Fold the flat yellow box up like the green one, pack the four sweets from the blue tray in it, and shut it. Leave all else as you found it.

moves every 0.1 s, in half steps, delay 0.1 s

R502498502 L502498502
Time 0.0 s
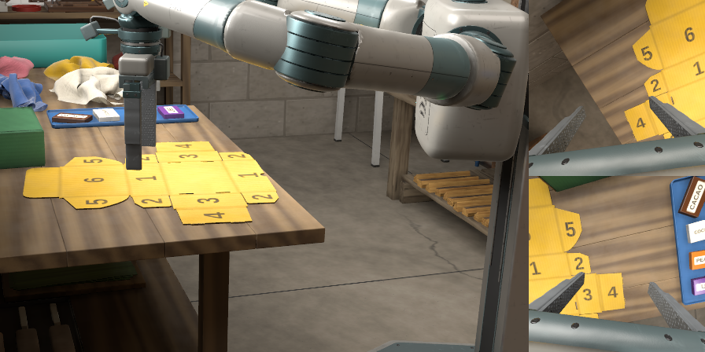C518 R444611724500600500505500600128e506556782 L455608598500600500505500600128e524552548

B500498506
B500494520
B499489538
B499484553
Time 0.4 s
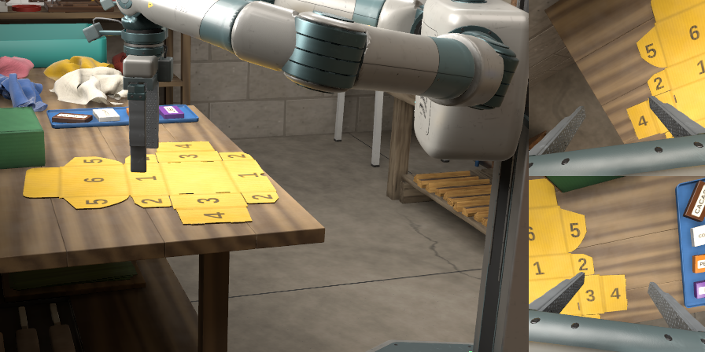C518 R441612717500600500499500600128e501556777 L460608592500600500500500600128e531552546

L504496501 B499482561
R504498501 B499482560
B499485551
B499489535
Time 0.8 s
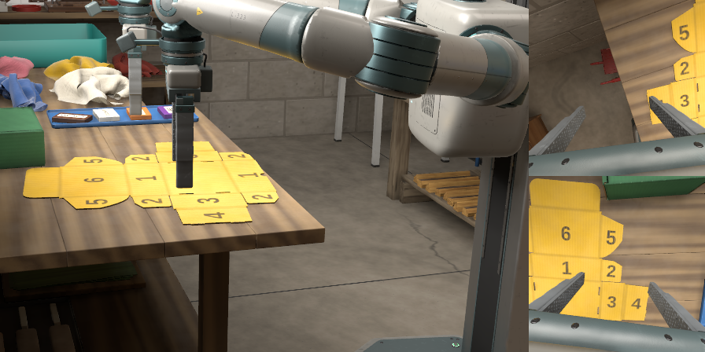C518 R439611694500600500483500599128e487556764 L478608574500600500483500599128e555553540

B500495517
hold
hold
hold
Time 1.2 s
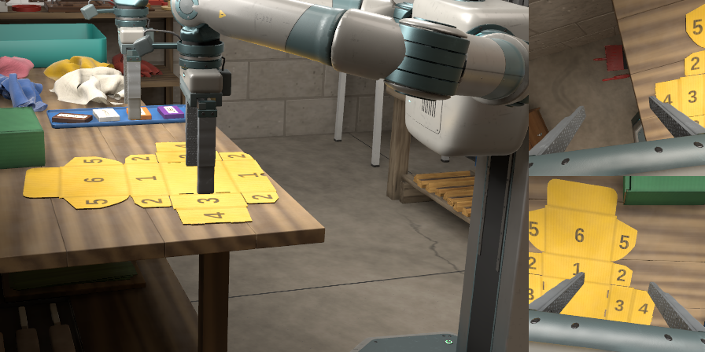C518 R439612690500600500480500598128e485556761 L481608571500600500480500598128e559553540

hold
hold
hold
hold
R502502505500500500482 L493502521500500500482
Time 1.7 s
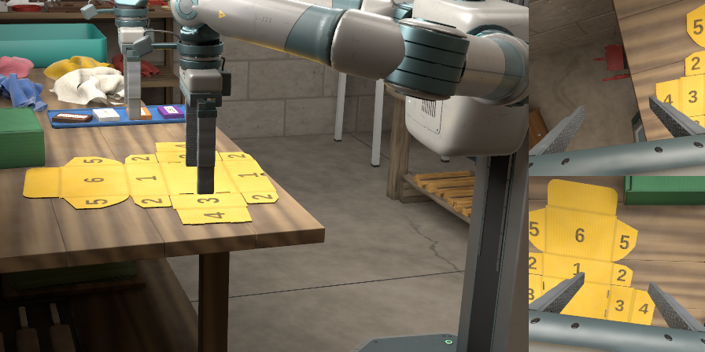C518 R439611690500600500480500598128e485556761 L481608571500600500480500598128e560553539

R503504508500500500460 L483506543498500499460
R505508513502500501460 L472512568498500499460
R503510517502500501461 L463516587496500500460
R504512520 L460520598497500501467
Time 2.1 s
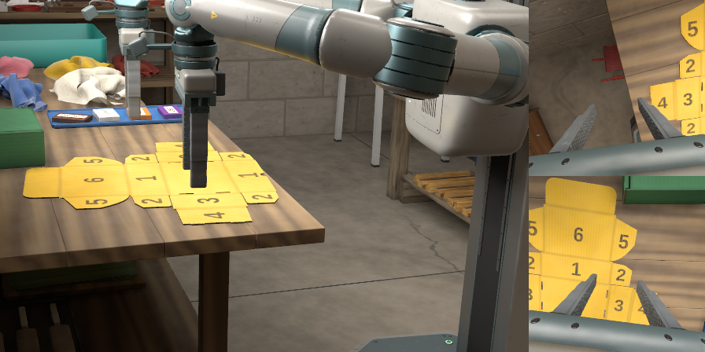C518 R439613692500600501480499598052e485556762 L477610579501600499480501598055e554553543

R504512520502500501470 L458522604497500501467e425498559
R504512520 L457522606497500501500
R506514520504500502484 L455522605497500501484
R506524527 L457530601497500501500
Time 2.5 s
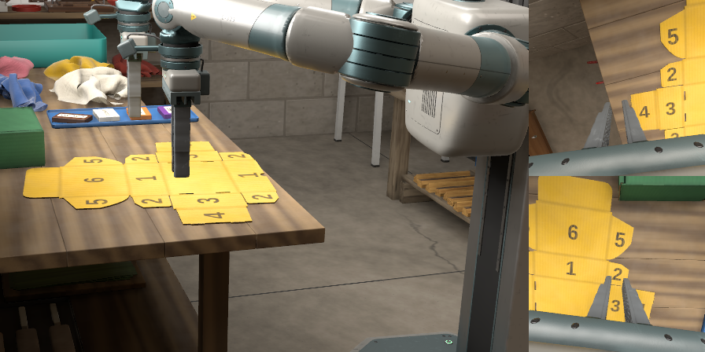C518 R439615694499600502480498598004e485557765 L470614595500600498480503598003e543552552

R508536536502498501495 L460544598498500499495
R508554550 L463560593
R512568562 L464572585
R513574565 L469574574e449536554
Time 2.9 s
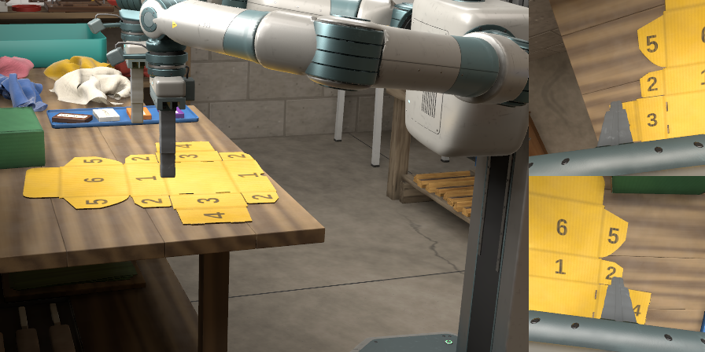C518 R440622701499600503479497598000e486562771 L464622610501600497480504598000e532556562

R511568558 L476568559
R509546539 L485546539
hold
L499508506
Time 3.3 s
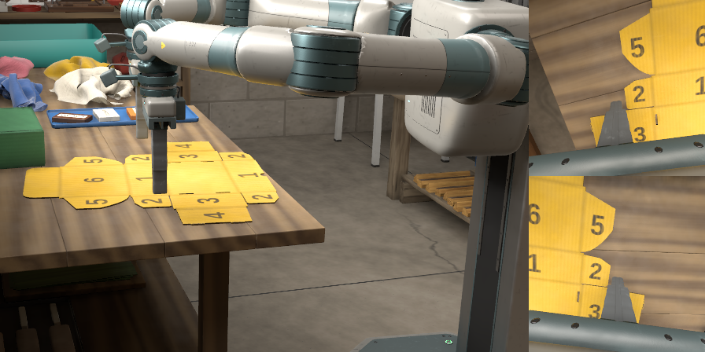C518 R442631708499600503479497598000e488567779 L460631618501600496480504598000e527560568

hold
R502498501
hold
hold
R502498501
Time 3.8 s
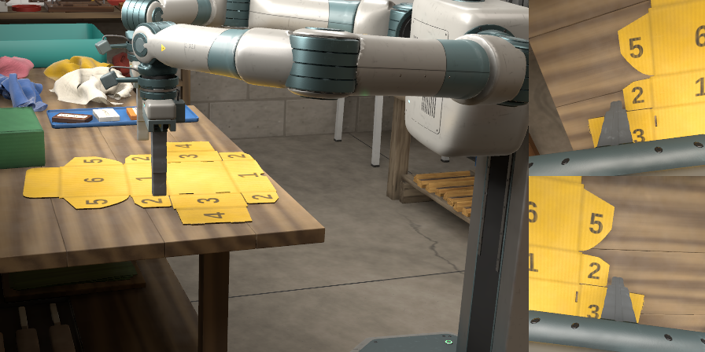C518 R442632709499600503479497598000e488567779 L460631618501600497480503598000e527560568

L504496500
R503496499
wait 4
R502514501502502501500 L502512501
R502530501e497510492 L502528501
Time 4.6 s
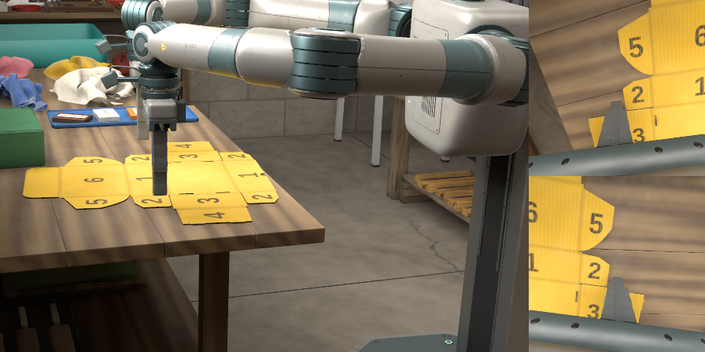C518 R442631708499600503479497598000e488567779 L461631618501600497480503598000e528560567

R503544499 L502544501
R502544496 L499548502499498502500
R502536495 L500538504
R502526495 L500526504
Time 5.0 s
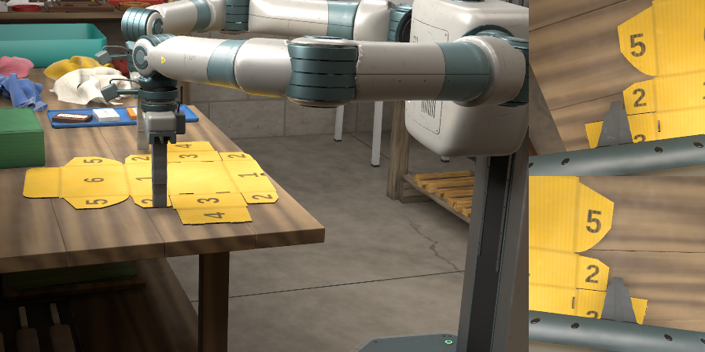C518 R442638708499600504480496598000e487570778 L460638618500600496479504598000e527564568

L502514505500500500500
R503508497
hold
hold
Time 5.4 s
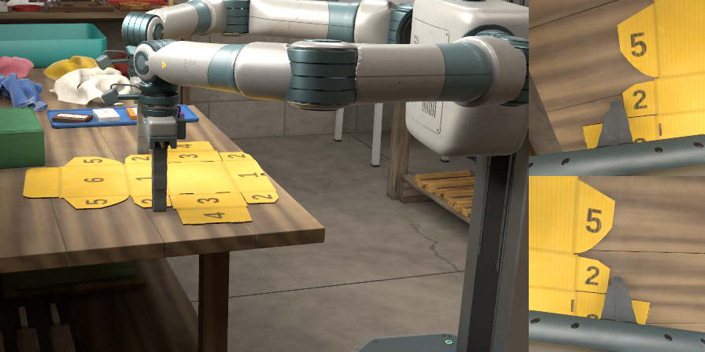C518 R442639708499600504480496598000e487570778 L460639618500600496479504598000e527565568

R505504489 L500504511
R506502483 L498502519
R506498481 L497498521
R506492483 L498492519
R506476487 L498478514
